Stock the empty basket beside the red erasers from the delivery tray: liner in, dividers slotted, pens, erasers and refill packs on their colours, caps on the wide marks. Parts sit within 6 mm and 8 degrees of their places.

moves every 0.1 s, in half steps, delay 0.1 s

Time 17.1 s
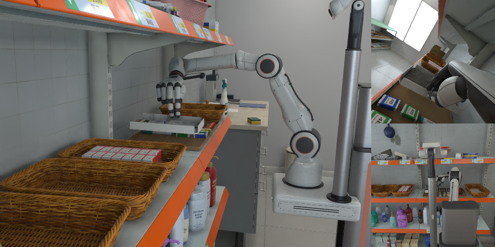C511 R490567620499592460477461411000t522558676i534576679m509577678r485561579l469560572e589516637

R504494506500520496500
R504492506500526496500
R504492506500532494500
R505490508500536494500
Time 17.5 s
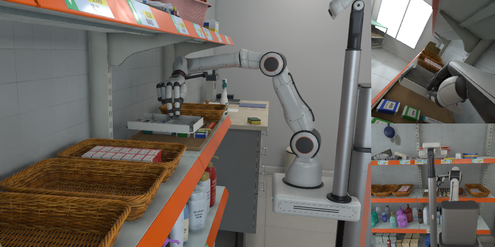C511 R490566621497592460464462415000t522558676i534576679m508577678r485561579l469560572e594513635

R505490508500536494500
R505490508500536496500
R506490507500536496500
R508490507501536496500
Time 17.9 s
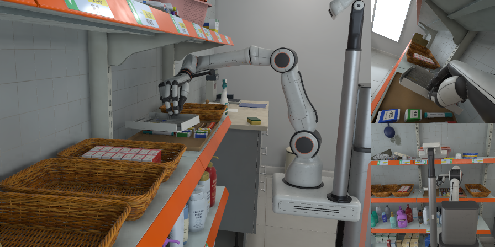C511 R490565623493592462441465427000t522558676i534576679m508577678r485561579l469560572e604509631

R508492507501536498500
R508492507501538498500
R508490507503538499500
R508490507502536501500
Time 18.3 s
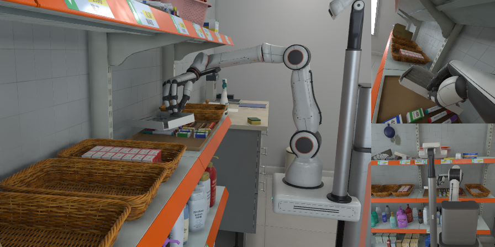C511 R491564624487592464422468446000t522558676i534576679m508577678r485561579l469560572e616506626

R510490508503536503500
R510492508503536503500
R512490507503536503500
R512490507503538503500
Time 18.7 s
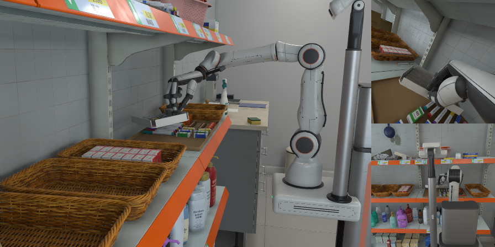C511 R492562626478593470410469469000t522558676i534576679m508577678r485561579l469560572e628505620

R512488507505536504500
R514488509505536504500
R514486509506536502500
R514484509506536502500
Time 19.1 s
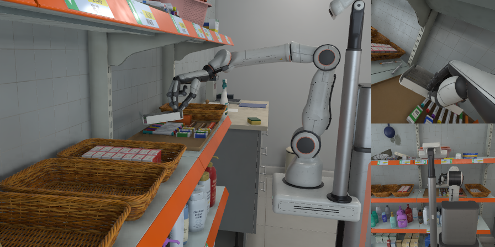C511 R493561629470593479405468494000t522558676i534576679m508577678r485561579l469560572e641506615

R509484510508534501500
R507484509506532500500
R505484508506528500500
R504486506506522500500t504531487i495480492m499482490
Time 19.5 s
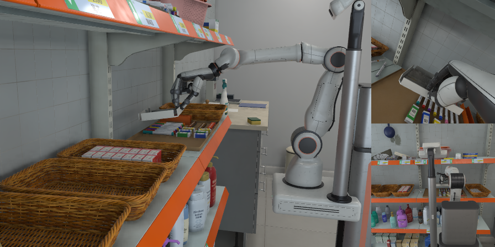C511 R495558631466593490407468517000t522558676i534576679m508577678r485561579l469560572e650508615

R500490504504516500500
hold
hold
hold
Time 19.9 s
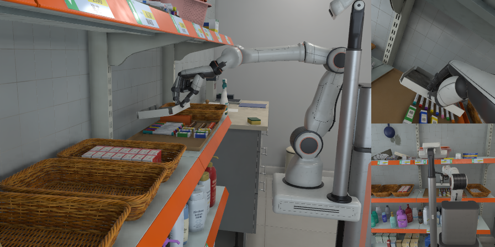C511 R495556632465594496409468527000t522558676i533577679m510577678r485561579l469560572e652509617

hold
R502498501501500503500
hold
B500504500
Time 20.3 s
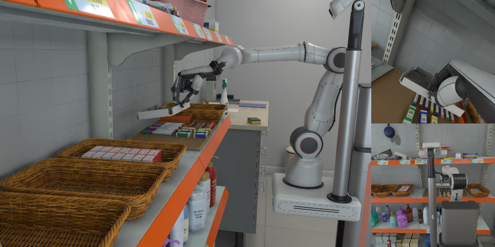C511 R495556632465594497409467527000t522558676i533577679m510577678r485561579l469560572e652509617

B500510500
B500516500
R500498500502500501500 B500522500
B500527500
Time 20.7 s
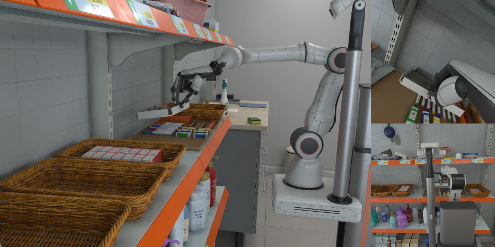C511 R495556628465594496410467527000t522558676i533577679m510577678r485561579l469560572e651509613

B500533499
B499539499
B499544500
B500548500
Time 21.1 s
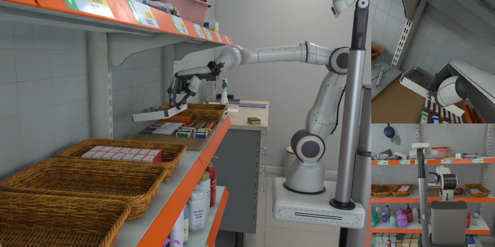C511 R491556615465594497410467527000t522558676i533577679m510577678r485561579l469560572e648509599

B500553500
B500556500
B499562499
B499565499
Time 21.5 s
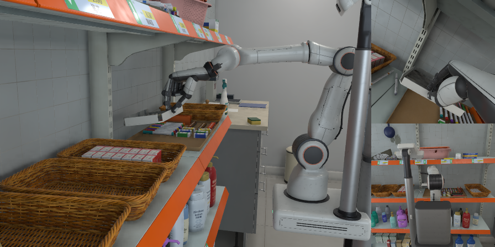C511 R486556594465594497410467527000t522558676i533577679m510577678r485561579l469560572e643509578

B499568499
B500568500
R502498501 B500571500
B500572499
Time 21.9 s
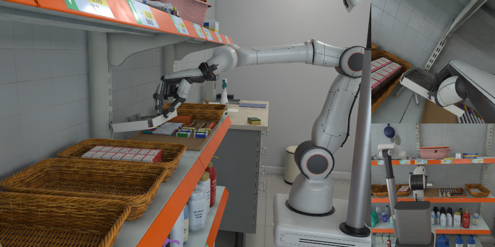C511 R480556565465594497410467527000t522558676i533577679m510577678r485561579l469560572e636509550

B499574499
B499575500
B499574500
Rt504530487i497479491m498481489 B500573499
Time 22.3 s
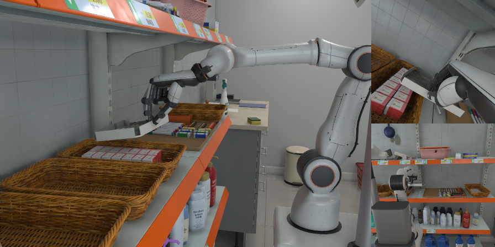C511 R472556534465594497410467527000t522558676i533577679m510577678r485561579l469560572e629509519

B500572499
B500571499
Rt501531487i494482492m494481488 B499568500
B499566500
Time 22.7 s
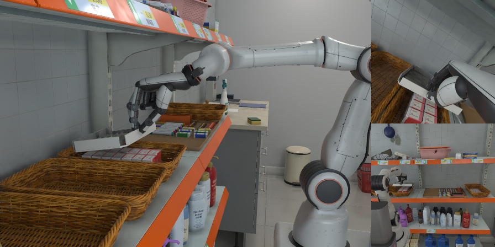C511 R465556504465594497410467527000t524558676i537575679m513576678r485561579l469560572e622509488

B499564499
B500559499
B500555500
B500551500
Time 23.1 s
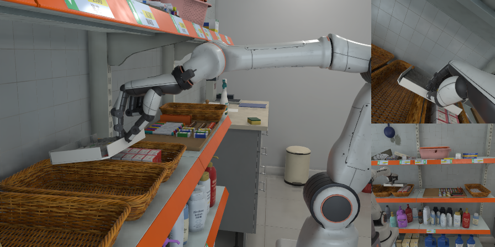C511 R459556477465594498410467528000t523557676i536575679m513576677r485561579l469560572e615509461

Rt503532486i494484492m494480488 B500548500
B500543500
B499538499
Rt503531486i495486495m498487494 B499531499
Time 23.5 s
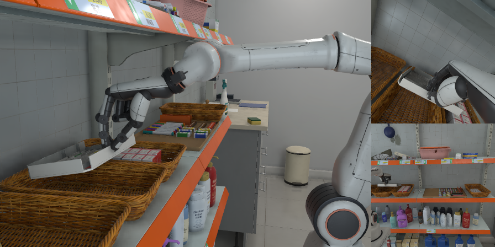C511 R453556457465594498410467527000t522561675i534571676m510573676r485561579l469560572e610509441

B500525500
Ri495486494 B500520500
Rt504531486i496485493m498488494 B500514500
B500508500
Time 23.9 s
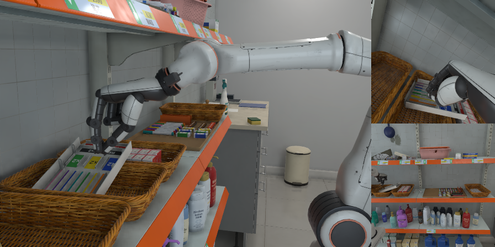C511 R451556446465593498410467528000t522561675i533572677m510572676r485561579l469560572e608509430

hold
hold
R497500501501508498500t503525488i496488495m498491495r500502498l500501498
R494502498501516498500t503518492i497492497m498495497r500501497l499501497
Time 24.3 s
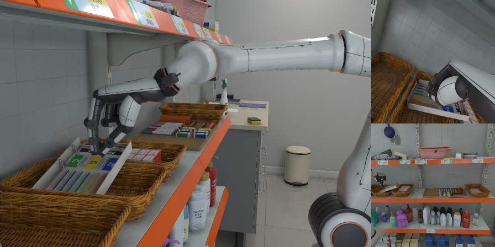C511 R450556444465593498410467528000t522562675i534571677m510572676r485561579l469560572e607509428

R491502496501522498500t502510495i499496498m498499499r500501497
R489500496503528499500t501502498i500499500m499502501r500501497l499501498
R485500494504532500500t500497500i501502501m500504502r500501500l500500501
R483502494504536500500i500502501r500499504l502498504
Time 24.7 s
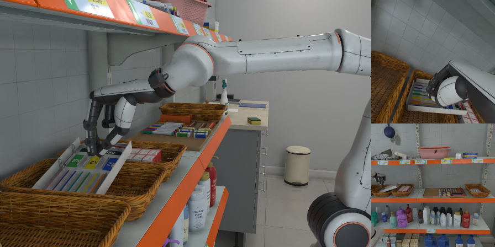C511 R449557444466594503415468541000t521561675i535572677m507573676r486562576l467561569e605508431

R483502494504536501500r500498506l503497506
R484502492506538502500t501508497i499496498m500497498r500497507l502497506
R486504492506538502500t503521492i497489495m500490495
R486504492506536502500t504530487i496485494m499486493r500501500l500501500
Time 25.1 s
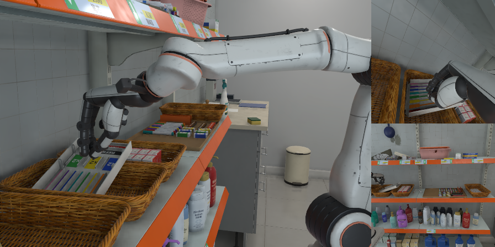C511 R445558443468594515429466562000t521560674i535573678m508575677r486560582l469558575e595506433

R486504492504536501500t503521492i497490496m500491496r500501496l500501497
R486504492504536500500t502512495i497494498m500495498
R486504492503538499500t501503499i498497499m501499500r500501497l500501497
R484502492503538499500t500496500i499501500m500503501r500501497l500501497
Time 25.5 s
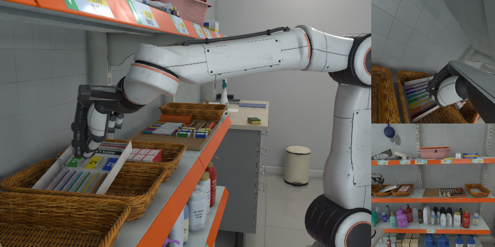C511 R443558442472592526448463577000t522564673i535572678m507573676r486560581l469558573e582505431

R485504494503536499500t499494501i500501500m501503501r500502498l500501499
R487506495502536501500r500500502l501499502
R487506495502538501500t500497501m500501501r500499505l501498505
R487506495502538501500t501508498i499496499m500496499r500498506l502498505
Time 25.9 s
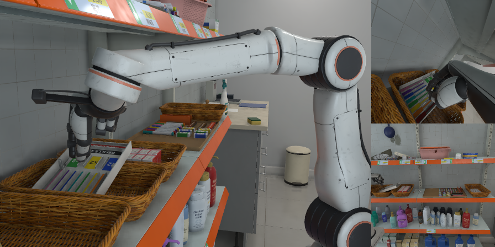C511 R439559441479592534472461588000t521559674i535574678m508575677r486561579l468559572e565507425

R487510495502538501500t500495502i500501501m500499501r500497513l501497511
R489510496502538501500t500496502
R488512498500534500500t500497501
R488514498498532499500t500501501m501499500l501500502
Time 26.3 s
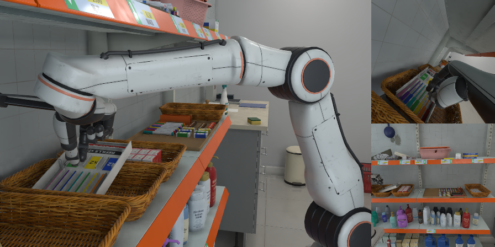C511 R437560440488591540499459591000t521556676i535575679m508575678r486557592l469555583e548513419

R491512501498528499500i499499499r499500500
R493510502500520500500t500502500
R499506502500512500500t501508497i498495498m500495498r500500499l500500499
R500504500498508499500t503520492i497489496m499489494r500500496l501500497
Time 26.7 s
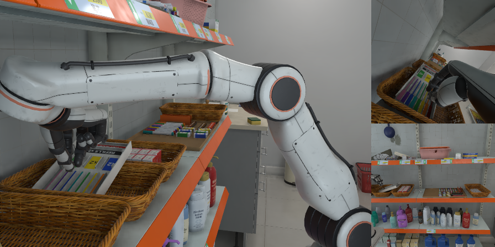C511 R435563439496591541517460590000t521557676i534574678m509574678r486557594l470555585e535520416

Rt504530487i496484493m498485491r500500496l501500496
Rt503521491i498489495m499490494r500500496l502501496
Rt502512495i499494498m500494497r500500496l501501496
Rt501504498i499498499m500498499r500500496l501501496
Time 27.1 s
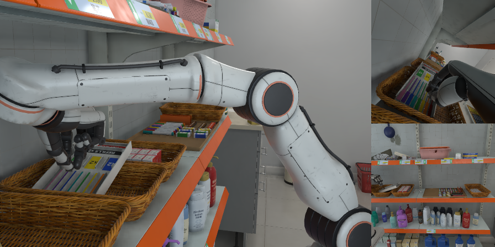C511 R434563439498591541520460590000t521561675i534571677m508571677r486557590l470555581e533522415

Rt500497501i500502501m500501501r500501496l500500497
Rt500498500r500501496l500501497
Rm500501500
Rr499502499l500501500
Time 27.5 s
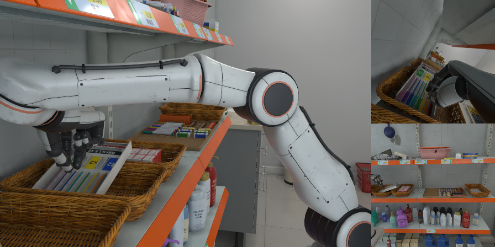C511 R434563439498591541520460590000t521558675i534573678m508573678r486558585l470557576e533522415

Rt500508497i498495498m499496498r499501501l500500502
Rt502521492i497489495m499490495l500500501
Rt503530487i495485493m499485492r500501498l501501499
R503496503t502522491i497490495m500490494r500501496l501501497
Rt502513495i498494498m501494497
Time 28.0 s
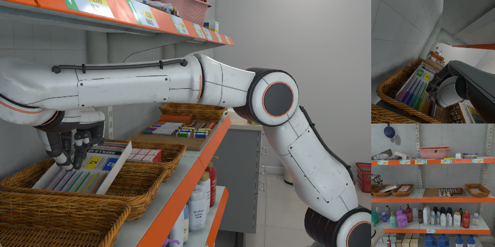C511 R434563439498591541520460590000t521562674i534571677m507570676r486559584l469558576e533522415

R503496503t501505498i500497499m501498499r500501496l500501497
Rt500497500i500501500m500502501r500501496l500501497
Rt499496500i500501500m500502501r500502498l500501498
R506498502500498500500t500496501m500502501r500501500l500500501
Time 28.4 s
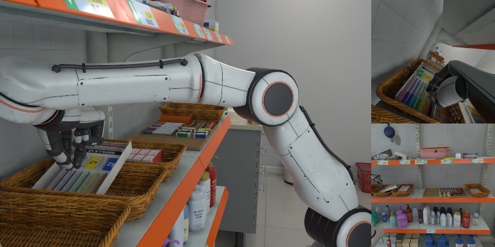C511 R434563439498591541520460590000t521560674i534572678m508572677r486560579l469559572e533522415

R509496505501492498500t499495501i501503501m500505501r500499502
R514490509501484496500t499493501i500507501m500508501r500497509l501499506
R517486513501474492500t500493501i500509500m500509500r500497512l501497511
R520488514500468489500r500498510l501497509
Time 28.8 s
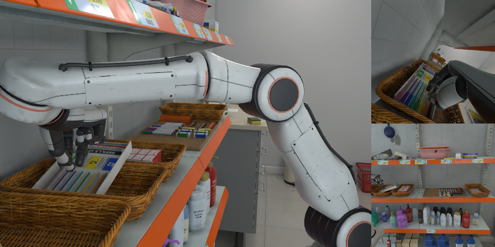C511 R435562440497591541514459590001t520554675i535576678m508577678r486559582l469559574e537519416

R522490515500464489500t501498501i500503500m501502500r500499506l501498505
R522492515500462489500l501500502
R524492515499462491500t500501500l501500502
R523494517501464492500t500501500
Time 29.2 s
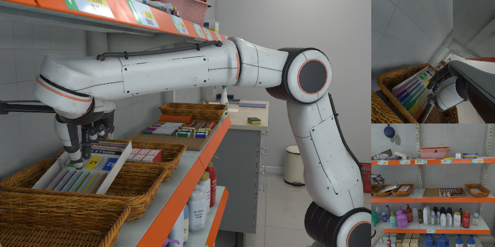C511 R439561443495591540486459590012t521550676i534583678m509583678r486557593l470556583e551512421

R522494517501464492500t500501501i499499500m500499500r500500501
R522496517499462491500
R522496517499462491500t500501500
R523498517501462492500
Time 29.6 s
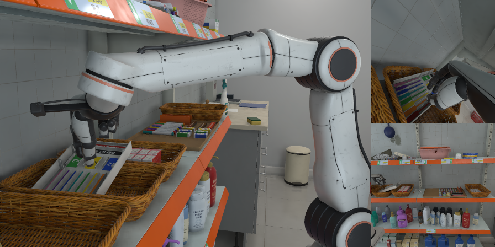C511 R443561446491592538459461583010t521550677i534582678m509582678r486557594l470556585e566507426

R522498517501464492500
R520500516499464491500
R520500516499462491500
R519502518499464491500
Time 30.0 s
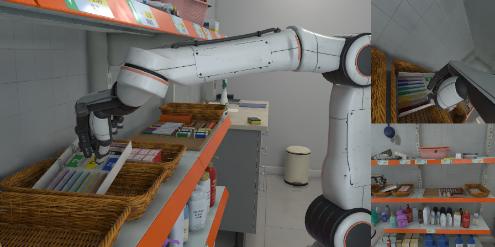C511 R447561449487593536435465567009t521551676i533582678m509582678r486557594l470556585e581505431

R519502518499464491500
R519506518499462491500
R517508517499464491500
R514512518500464489500
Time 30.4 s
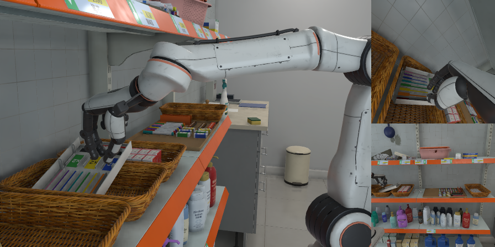C511 R450562452485594532416471547009t521551676i533582678m509582678r486557594l470556585e593506432

R513516518500464489500
R511516517499470491500
R510512514500476494500
R507508509500482496500
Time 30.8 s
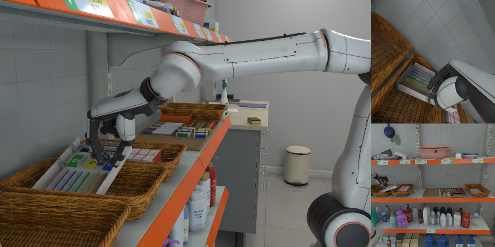C511 R453566455485595528405478524009t521551676i533582678m509582678r486557594l470556585e599507431

R504506506499490497500
R502504505498496499500
R501500503500498500500
hold
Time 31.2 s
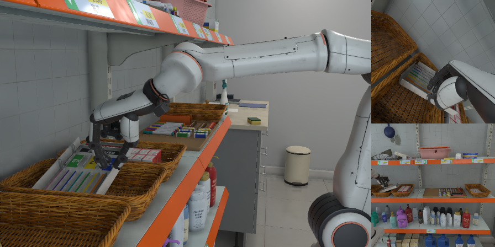C511 R453568457485595526403481515009t521551676i533582678m509582678r486557594l470556585e599507429

hold
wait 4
R500502500
R498502499
hold
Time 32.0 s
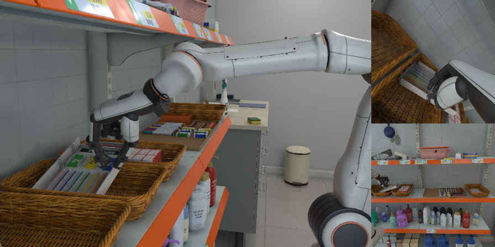C511 R453567457485595527403480515009t521551676i533582678m509582678r486557594l470556585e599507429

hold
hold
R500502500498500499500
R500506500499502497500
R497510501498502495500
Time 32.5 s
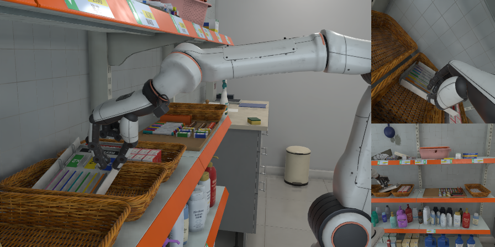C511 R453568456485595526403481515009t521551676i533582678m509582678r486557594l470556585e599507429

R497510501498502495500
R499510502498502495500
R499510502498502495500
R499510502500502496500
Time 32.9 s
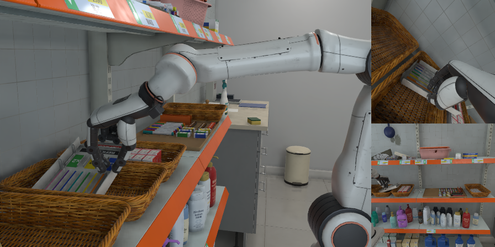C511 R453570456489596525403485517009t521551676i533582678m509582678r486557594l470556585e596506430

R500508504500502496500
R500508504500502496500
R500508504500502496500
R500510504500502496500
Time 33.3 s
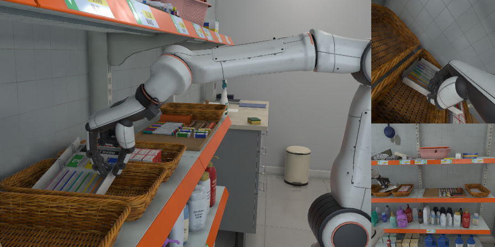C511 R453573457493597525402488518009t521551676i533582678m509582678r486557594l470556585e594506430

R500508504
R501506503
hold
hold
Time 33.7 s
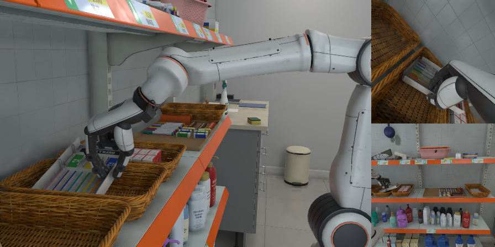C511 R453574458495597525402490519009t521551676i533582678m509581678r486557594l470556585e592506430

Rt500502500i500497500m500497500
Rt500504500i500495500m500495500
Rt500504500i500494500m500495500
Rt500504500i500494500m500495500
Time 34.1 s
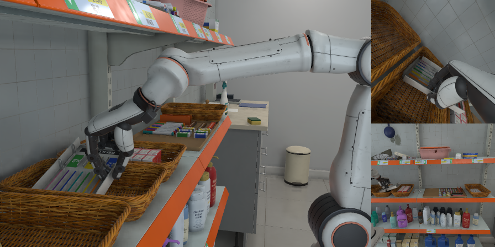C511 R453575458495597525402490519002t521554677i533578678m509577678r486557594l470556585e592506430

Rt500501500i500499500m500499500
Rt501513496i499494497m500494497r500501498l500500498
Rt503526489i497488494m499489493r500500496l500500496
Rt504535484i496483492m499484490r500500496l501500496
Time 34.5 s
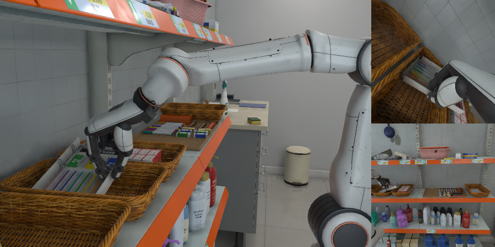C511 R453575458495597525402490519000t521556677i534575678m509575678r486557593l470556584e592506430

Rt504533485m498485491r500500496l501501496
R502496501m498484492r500500496l501501496
R502492501499498504500r500500496
R504486501499496508500r499501496l500501497
